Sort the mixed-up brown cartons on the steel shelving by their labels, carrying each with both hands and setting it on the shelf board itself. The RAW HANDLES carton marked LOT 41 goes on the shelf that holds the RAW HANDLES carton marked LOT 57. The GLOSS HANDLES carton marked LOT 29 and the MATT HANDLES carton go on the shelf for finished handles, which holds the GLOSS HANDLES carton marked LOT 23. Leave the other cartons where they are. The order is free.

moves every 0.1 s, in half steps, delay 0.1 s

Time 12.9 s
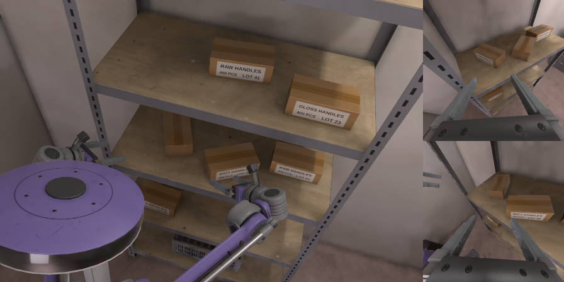C550 R527743411452557567588527540080e477711303 L437743435557555562573501432080e424718296

hold
R500494500 L500494500
R501478502e500482500 L501480502e501484502
R501460502e499464502 L501462502e502468501
R501448504e499454502 L501448504e502458501
R501450504500500500500e497456503 L501448504500500500500e504460501
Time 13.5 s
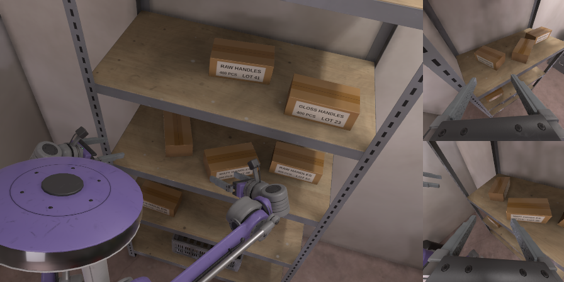C550 R527736411452557567588527540080e477705303 L437735435557554562573501432080e424712297

R501456502e497456503 L500456500e504462501
R499462498e496456501 L499462498e506464498
R499472498e494458502 L500470500e508468498
R499488498e494470502 L500488500e508478498
R499502498 L499502498
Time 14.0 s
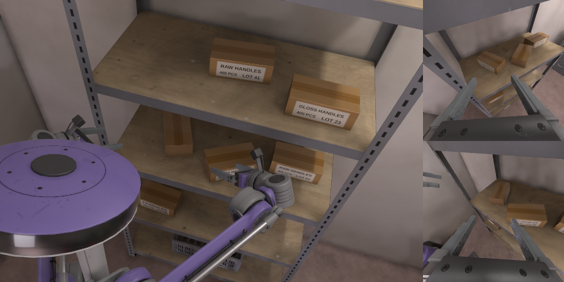C550 R527726411452557567588527540080e476696304 L437726435557554562573501432080e425704297

hold
hold
hold
R498506507497498497500 L520508511503504503500
R496520514493496492500 L542522523507510508500
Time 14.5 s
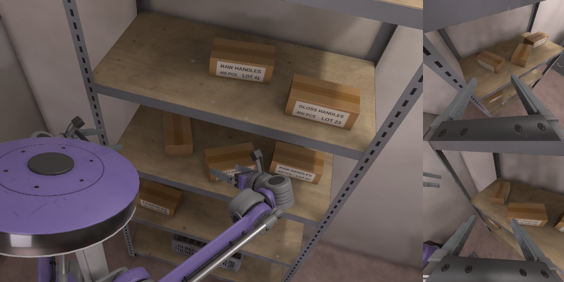C550 R527727410452557567588527540080e476694304 L437727435557554562573501432080e426704296

R490534516490492486500 L561534530512518513500
R488540516485488479500 L574538532518526520500
R489544518481484470500 L584542535526538525500
R491546519476480463500 L584544537533546532481
R495544518475478457500 L577542533538550535500
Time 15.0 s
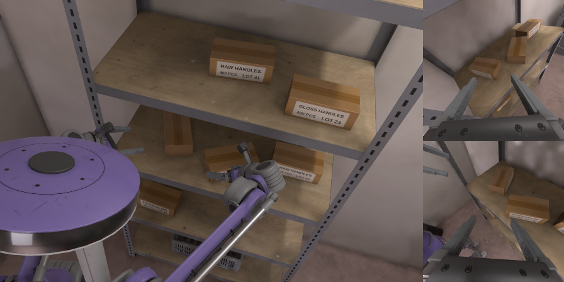C550 R524739415460577551587514548080e483693303 L458738444562555556548529417080e410697306

R498538515478474454500 L567534528541552534500
R499532511480472454500 L557528523543554531500
R501526510482472453500 L549524519543554531500
R503522511485472450500 L545522518543552531500
R505522511487468450500 L543522516544552529500
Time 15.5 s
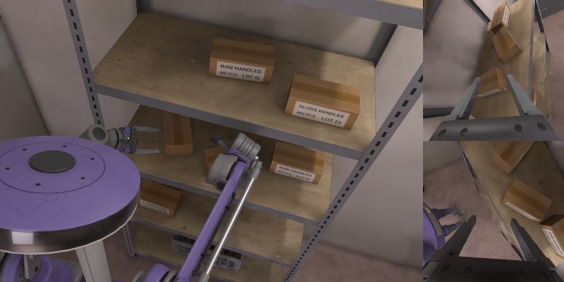C550 R524747419489595528573489568080e491692305 L473746450570555545493568427061e409693322

R506520513489468451500 L540520515545554526500
R507518515491468450500 L540518515547554525500
R507516517493466450500 L540518515549554523500
R506516519493464450500 L540520515548554521500
R506514521495462449500 L540518515550554521500
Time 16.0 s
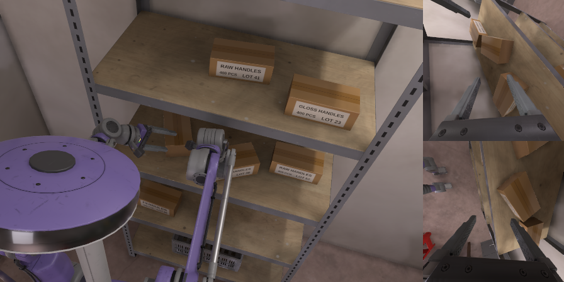C550 R525752422522595523542470586080e496691305 L483751454577555533453583470061e411691334

R505514524500462450500 L543518516551552518500
R506516525502462451500 L545520518551552516500
R504516528502462451500 L548522519551554516500
R502518535503460449500 L555524523552554514500
R499520540504458451500 L563526529553552511500
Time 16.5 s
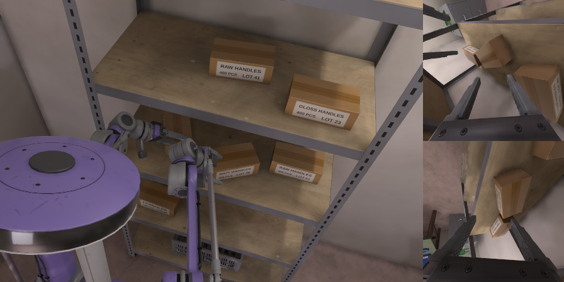C550 R527756429553577536493462592080e499692304 L495756459581555520442573535061e415692350

R497526547505460453500 L575528534551550510500
R495530552506464457500 L582530538547548509500
R495532552506470465500 L580530539537538506500
R495530545505478475500 L574528536528528502500
R494524537504484484500 L559520530519518501500
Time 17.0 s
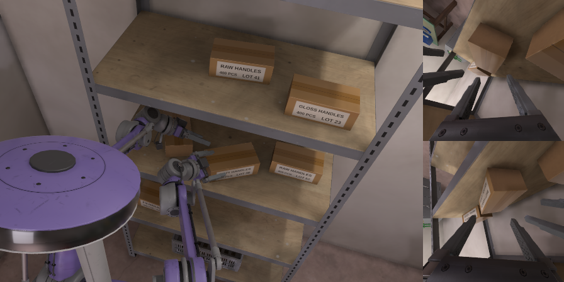C550 R525764443563550560448469580080e500691313 L517765469583555508464543582061e426700374

R495518526503490489500 L544514522513512500500
R498508513 L524508512506506500500
hold
R500500500
hold
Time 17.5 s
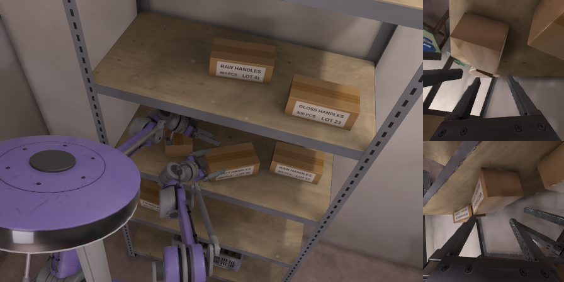C550 R525766447562546563443471577080e499691318 L524767472583555506469538587061e429703379

hold
hold
R516514510500498500500 L519512501
R532526517 L537526499
R545536524 L551538502
R545540526 L552540501
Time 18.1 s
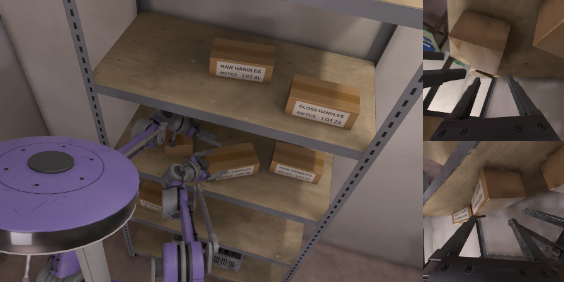C550 R528769449562546564443471577080e499691321 L527769472583555506468538587061e431704380

R540536523 L546536501
R533530519 L539530497
R518524520 L526524490
R504522522 L516520483
R498514521 L507512481
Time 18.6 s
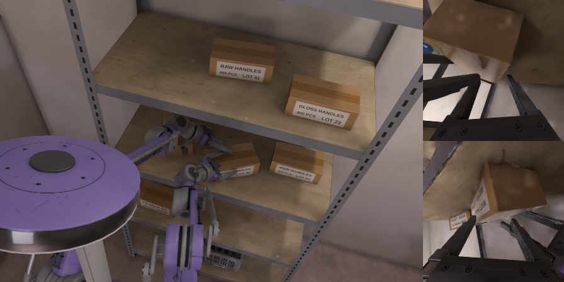C550 R537778455562546564443471577080e499693332 L538778471583555506469538587061e436709385

R495504518 L503504482
R494498516 L502498487
R494492514 L502494487
R495482510 L504482484
R493474504 L502474480
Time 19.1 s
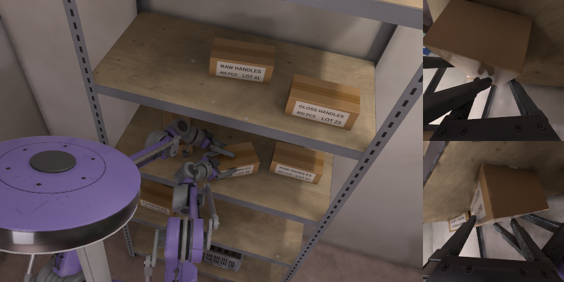C550 R537780457563547562444472578080e499694336 L539780470583555508467537587064e436708383

R492480502 L504478478
R493490506
hold
hold
hold
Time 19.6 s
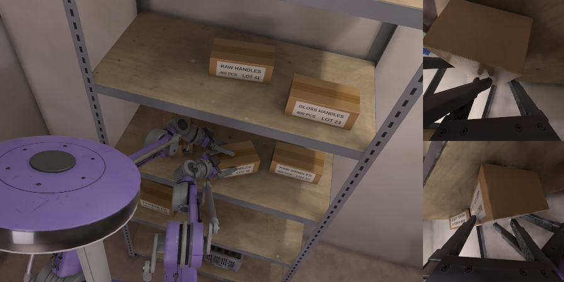C550 R537776456563547561445472578080e499693333 L539777469583555508467537587064e436707381

hold
R490488501 L499488477498502499500
R486482494504492499500 L493480469498500499500
R478474484504490499500 L488472460498498499500
R474468475502488499500 L483466451497496497500
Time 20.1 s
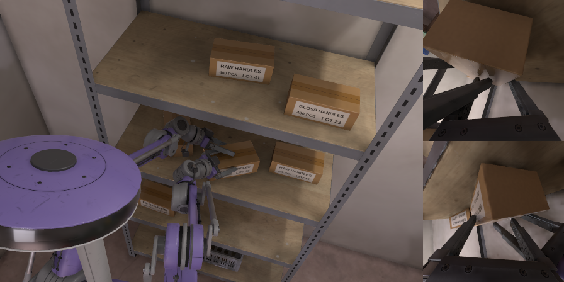C550 R536774454562547562444472578080e499692328 L537775467582556510465536586064e433703377

R471458465502486499500 L479458444495496497500
R467452460504484499500 L472452435496494499500
R463448455504484501500 L469448432498492499500
R460446451502484501500 L468444428498492499500
R460446451502484499500 L468444428495492497500
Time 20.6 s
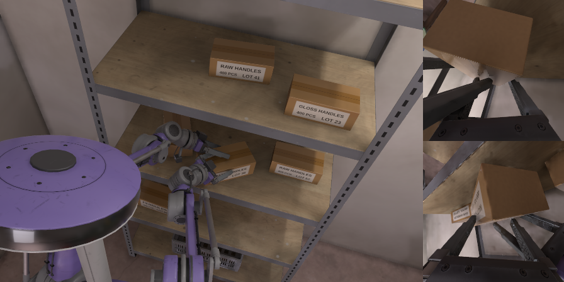C550 R529764442556548567437472573080e500692304 L530764454581556517458536583064e423695360

R463444453504482499500 L469444430495492497500
R463444453504482499500 L469442430498492499500
R460442451504482499500 L468440428498492499500
R460442451504482499500 L469440430495492497500
R462440455504482501500 L467442433495492497500
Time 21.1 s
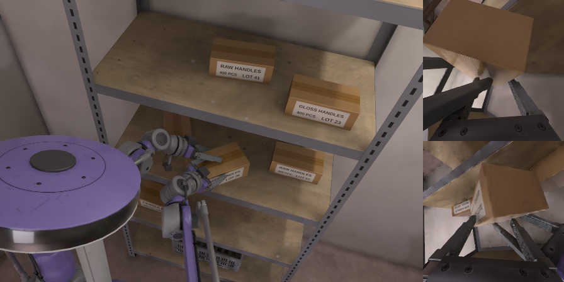C550 R521751428550548572431472566080e503697282 L521751441579556525450536579064e412691344

R462440457502482501500 L468442434495492497500
R460440458502482501500 L468440436498492499500
R460438458504482501500 L468438436498492499500
R460436458504482501500 L468436436495490497500
R458432458502482501500 L469432438495490497500
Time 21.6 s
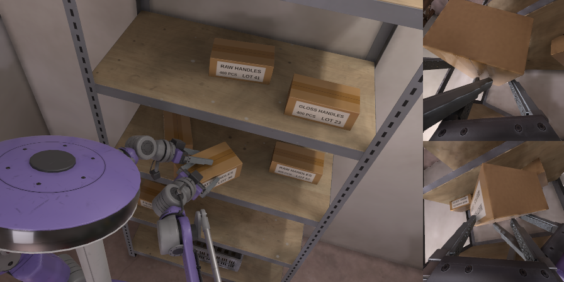C550 R513736414541549577424472558080e512708265 L511736427576557533442535573064e397693326

R457428461502482501500 L468428441495490497500
R456424463504480501500 L466424443495490497500
R456422465504480501500 L465422446495488497500
R457420469502480501500 L466418450497488497500
R457416475503480503500 L467416453497488497500
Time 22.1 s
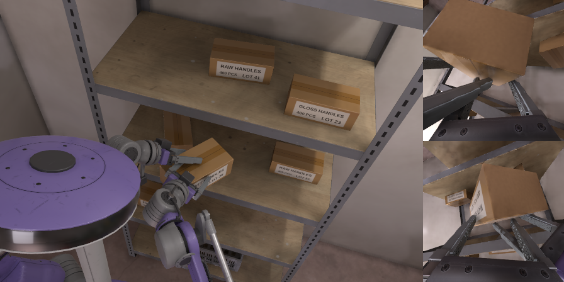C550 R504717402531549581418472549080e528715263 L501718414571558541433536564064e383698317

R457414484503480503500 L468412462497488497500
R457410490504478501500 L468408470497488497500
R457408496504478501500 L470406478497488497500
R457408504503478503500 L471406486497486497500
R458410515503478503500 L472408498496486495506
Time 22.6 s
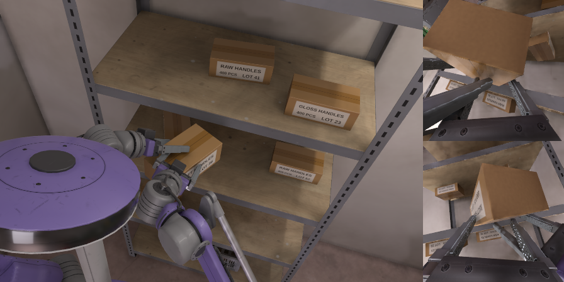C550 R495692396518550584411471536080e538710279 L489693407563559551423535554064e378699322

R461412522504476501500 L475410506498486494500
R462418534506476500500 L476418518500484494500
R463428544507476502500 L479426527500484494500
R466438554507476502500 L482436539500486494500
R468448560506478500500 L485446546502486493500
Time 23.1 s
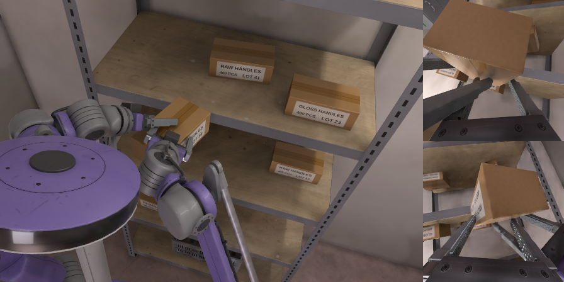C550 R488672402504550586407471521080e523700286 L481672413554558561416536541064e389695328

R470460566506480500500 L487458554502488493500
R469470572507480502500 L488468558502488493500
R471476578507482502500 L487476562500488494500
R470482582507484502500 L487482569501490496500
R468488589507484502500 L488488577501492496500
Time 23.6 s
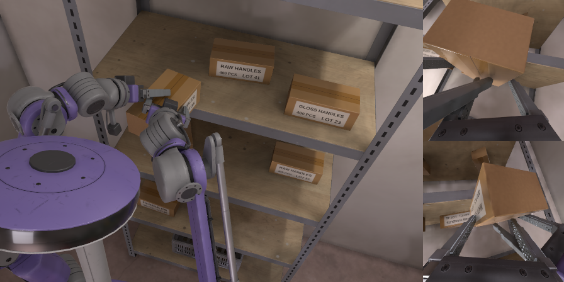C550 R483665417495549587404472510080e510695293 L475665427547556568412536531064e399692331

R466492596507484502500 L486492586501492496500
R463498601505484503500 L483496589501490496500
R461502601503484503500 L481500589501492496500
R461504599503486503500 L480504587500494494500
R458506598504488501500 L480506587500494494500
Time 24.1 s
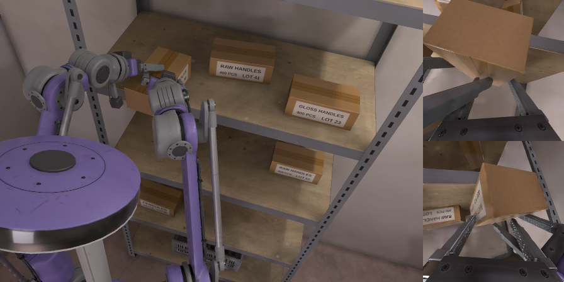C550 R477664444485548587404472499080e500691315 L468664453541555573410536523064e412691344

R459508592504488501500 L481508583499494496500
R459510585503490503500 L481510577499496496500
R462514574501490504500 L485512567499496496500
R465516563 L488516556
R471518548503492503500 L494518542
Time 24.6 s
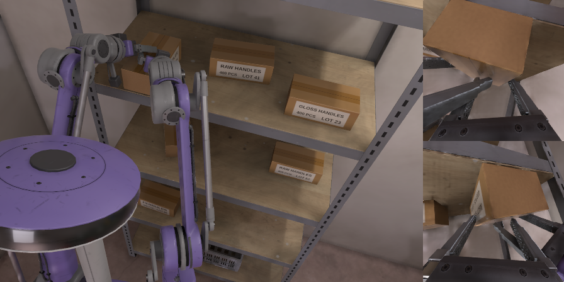C550 R471667465481548586404472494080e497693332 L462667473537555575409537518064e417693356

R473520535 L498520528499500496500
R479518521 L504518513
R482514510 L507514502
R484512501 L509510495
R485510498 L508510493
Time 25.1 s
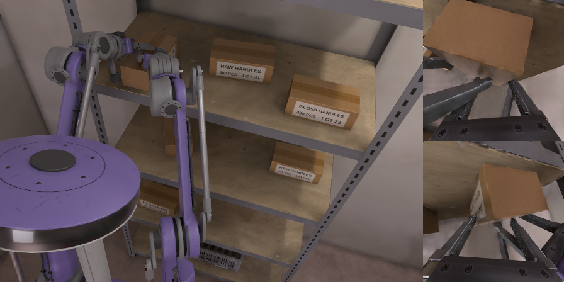C550 R469673473479547586404472492080e496694337 L459673481535556575408537516063e417693357

R493504496 L503504495
R501500496501494502500 L495500497499502496500
R510490491 L485490498
R519482486 L477482499
R514484490 L483484499
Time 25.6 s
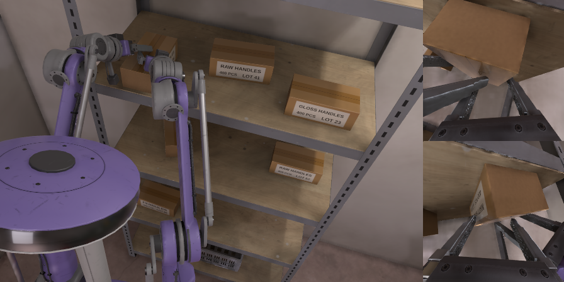C550 R470673472477546586405472490080e496693335 L457673481537555575409538517061e416693355

R505494496 L492494502
hold
L500500500
R504498499
R522496498 L499492496
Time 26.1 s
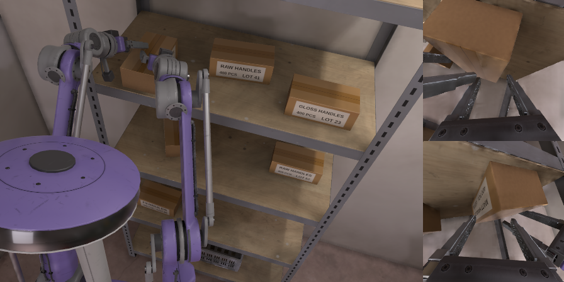C550 R471671471477546585405471490080e497693335 L455671481537555575409538517061e416693358

R546494499500502500500 L500482494502500499500
R571490500502504499500 L506476492504502501500
R587488499504504501500 L512472490504504501520
R599486497504506501500 L524474489506506500500
R604486498506510500500 L536478487510506499500
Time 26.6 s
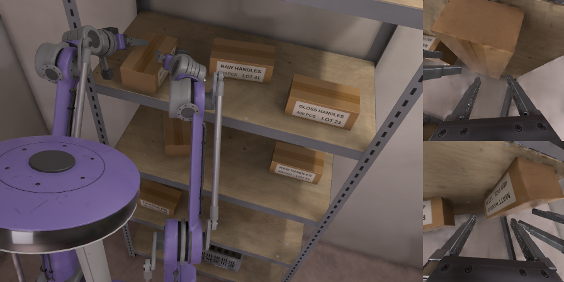C550 R485669471478545587405471491080e498693334 L456667479538553576409537519061e417694361

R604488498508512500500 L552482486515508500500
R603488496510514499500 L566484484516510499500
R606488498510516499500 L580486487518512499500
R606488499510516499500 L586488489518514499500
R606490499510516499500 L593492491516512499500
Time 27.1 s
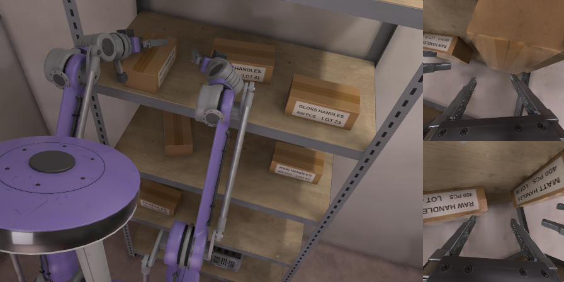C550 R513666470488538592404471499080e501693332 L471662476544543579411535531080e417693355

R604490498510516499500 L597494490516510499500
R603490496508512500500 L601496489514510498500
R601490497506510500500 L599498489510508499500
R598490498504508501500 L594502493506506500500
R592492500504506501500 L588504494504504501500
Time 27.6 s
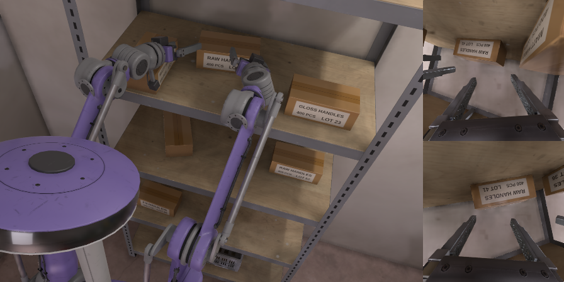C550 R541663469499531595405471508080e505694334 L496660473552532579415530543080e420693355

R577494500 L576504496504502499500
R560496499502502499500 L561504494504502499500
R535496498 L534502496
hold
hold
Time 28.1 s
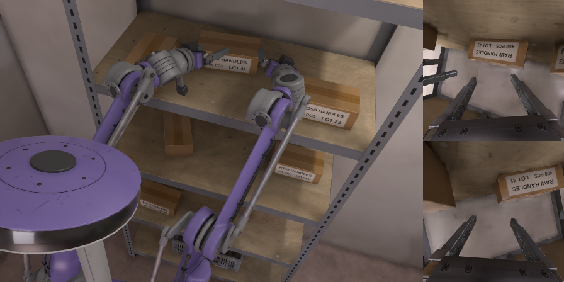C550 R559661469501529596405471510080e513697342 L514661472553530579416529546080e427695360

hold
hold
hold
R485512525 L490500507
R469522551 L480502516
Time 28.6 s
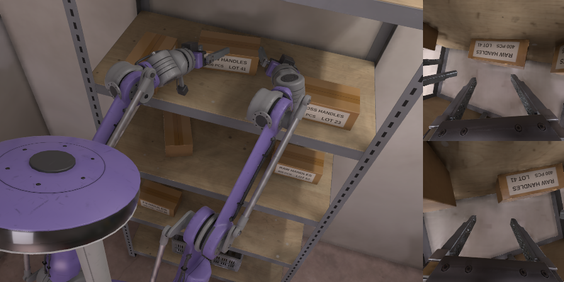C550 R559661469501529596405471510080e513697342 L514661472554530579416529546080e427695360

R459528573 L469508534500498500500
R456530578500498500500 L465514550
R459530571 L476526566500498500500
R467524558500498500500 L487536575
R475518543 L498538571
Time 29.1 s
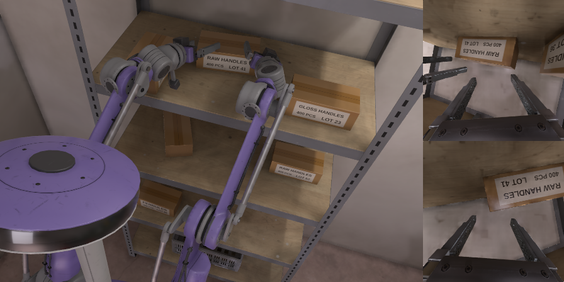C550 R549668486501529596405471509080e512700350 L507664482553530580416529545080e426696363

R482514530 L507536558
R482516518 L514530533
R480518508 L519522509
R477512501 L522512498
R481504499 L520504496
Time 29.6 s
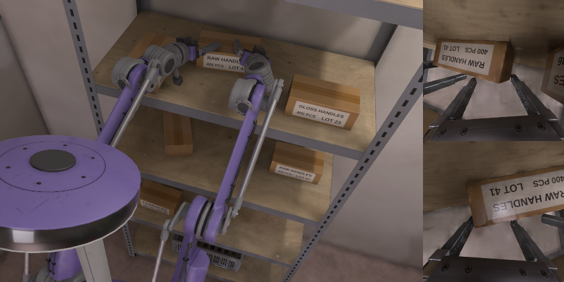C550 R543673493500529596405471509080e511701352 L510673494553530580415529545080e429699369

R482498503 L514498498
R484492503 L514492498
R485482498 L512482492
R485474492 L511474486
R484480490 L511480486
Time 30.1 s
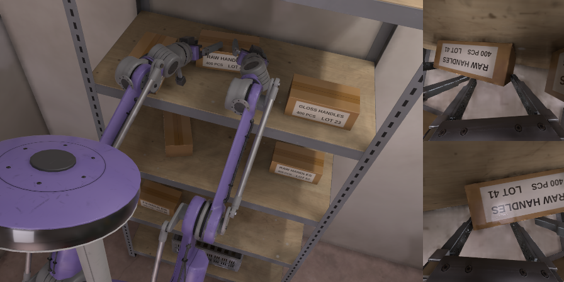C550 R542672494502529596405472511080e510701353 L511672495551531581414528543080e431700371

hold
R487496500
hold
hold
hold
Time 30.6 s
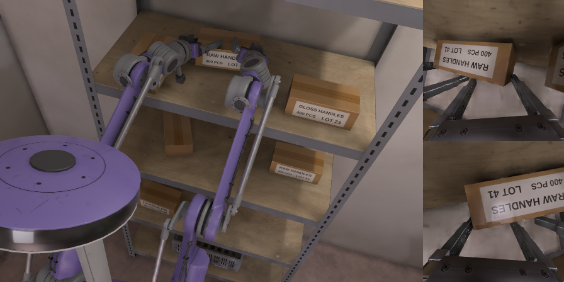C550 R542670493502529596405472511080e511702355 L510670494551531580414528543080e432701373

R484494488 L511494482
R481492479 L508492472
R479490465501498502500 L505488461
R476488455 L502486451499506498500
R474484441501498502500 L500484437499508498500
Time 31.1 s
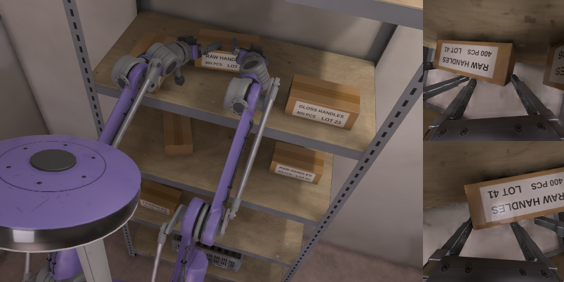C550 R541669489503529596405472511080e509699349 L510669490551531581414528543080e430698369

R471482429501498502500 L497482426
R467480418499500502500 L493480414501508498500
R464480408499500502500 L491478407
R463482405501500502500 L490480403500508500500
R465484404501500502500 L490482403500510500500
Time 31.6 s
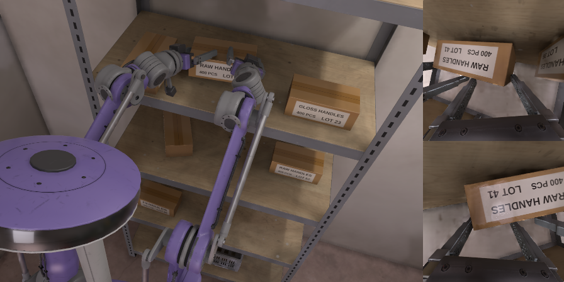C550 R537665470505530595405472514080e501692329 L505666472553531579416529545080e419693353

R466484406499500502500 L490484403501510498500
R466486406499500502500 L490486403501510498500
R463490405501502502500 L490488403501510498500
R463494405501502502500 L490492403501512498500
R463498405501502502500 L488496403499512498500
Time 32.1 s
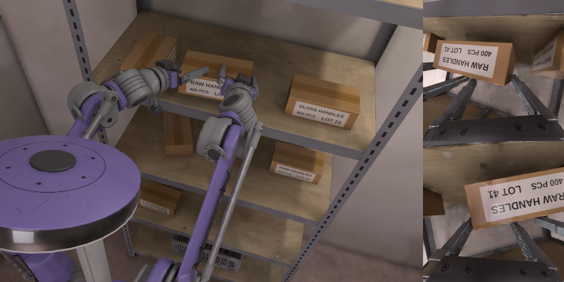C550 R530662445510530595406472518080e492691306 L499662449556532577417529549080e405691338

R464504407501502504500 L488502405499512498500
R465512412 L492510411501512498500
R467518418501500502500 L494518416
R470528428501502502500 L496528424501510498500
R475538437501502502500 L498538432501512498500
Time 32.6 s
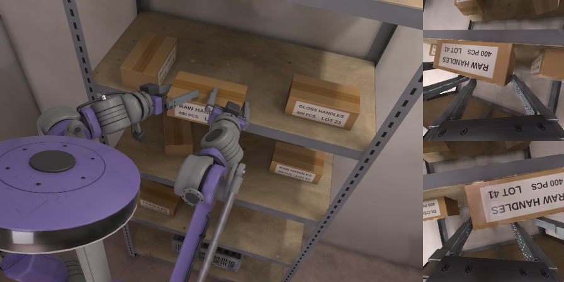C550 R524665419515530594407472523080e481699282 L493665424560532573420528553080e385696328

R478550448501500502500 L502550443
R481560458 L505558455499510498500
R487570470501498502500 L511568466
R490578480501500504500 L515578475501508498500
R495586491 L518586484501508498500
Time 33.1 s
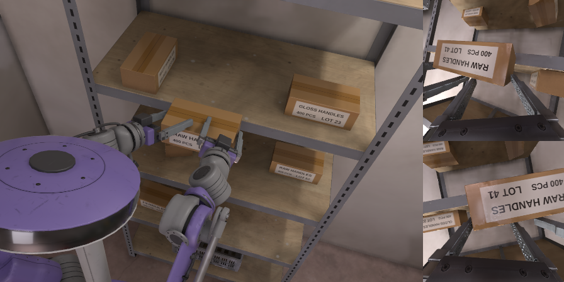C550 R522679408517530594407472526080e474707270 L491679414562532571422529555080e373701325

R498590501 L523590493
R503592511 L526590505
R506592519 L528592510
R507590525501496502500 L530590516
R509588529 L531586520
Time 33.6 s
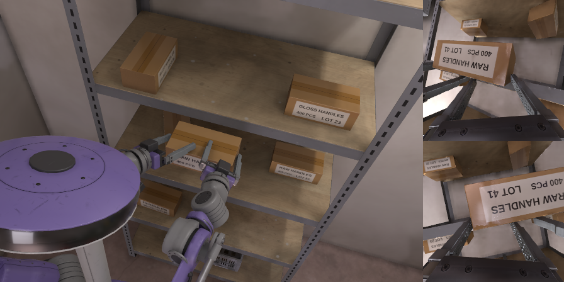C550 R525703409519530594408472527080e468714264 L494703415563532571422528556080e368705320

R509582531 L532580524501506498500
R510578533 L534574523
R510572534501494502500 L535570525
R511568536 L533566528501504498500
R511564538 L533562528
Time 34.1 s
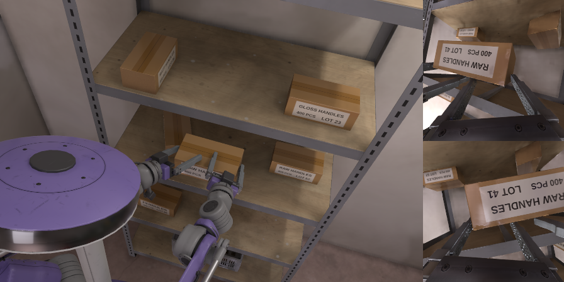C550 R530725416519529594408472527080e468711267 L500725423563532571423528557080e375702318

R511562538 L533560528
R511560536 L533558528
R511558538501494502500 L533556528501504498500
R511556538 L536554529
R512556540 L536554529499502498500
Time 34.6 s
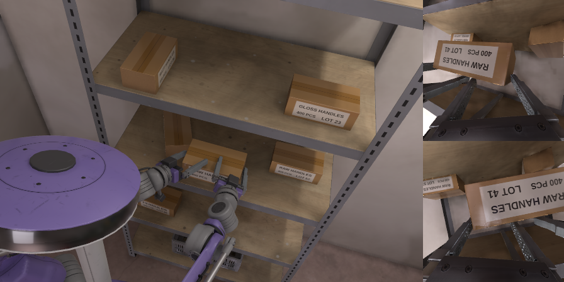C550 R537743427517529594407473526080e476700282 L506743432563531572422528556080e390694327

R512556540 L536554529
R512556540501494504500 L536554531
R512556540 L535554533
R513556542 L535554533501504498500
R512556540 L534552530
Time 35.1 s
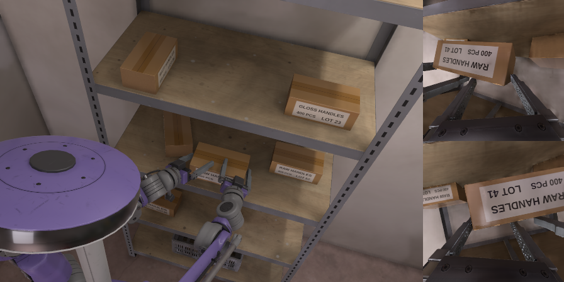C550 R542757436517529594407472525080e485693299 L511757441562531572422528555080e404691338

R509554537 L533552526
R505550532 L530548522
R502544529 L527542519501504498500
R501540523 L525536513
R497534518501494502500 L521532506
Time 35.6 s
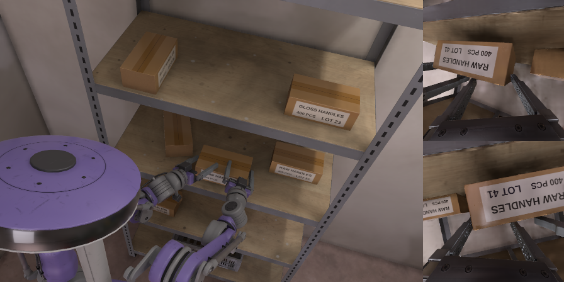C550 R547771444517529594407472525080e497691319 L516771450562531572421528555080e419692351

R495528510 L517526501
R492522507 L516520497
R491516505 L513514496
R490512503 L511510495
R496506501 L505504496
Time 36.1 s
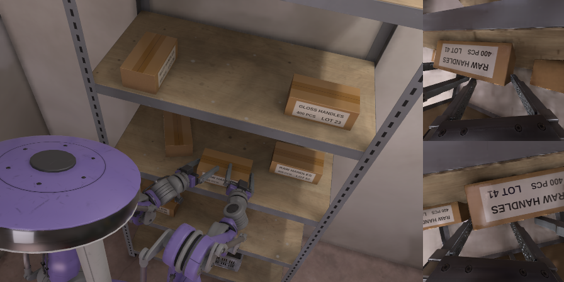C550 R549779446516529595407472524080e503692329 L517779452562531572421528555080e425694358

R504498499 L498496499
R515488493 L485488500
R522480489 L477480501
R514484492 L485484498
hold
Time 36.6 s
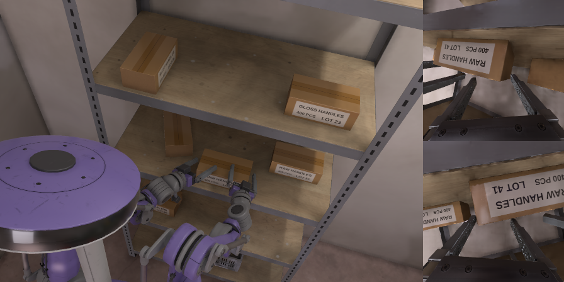C550 R552777445514529595407471522080e502692327 L514777452563530571423529557080e422693355

R502500501
R502500501 L501500502
R501496502 L497498503
R499482511498498501500 L479490513498498501500
R497466526494496502480 L459480525496496501500
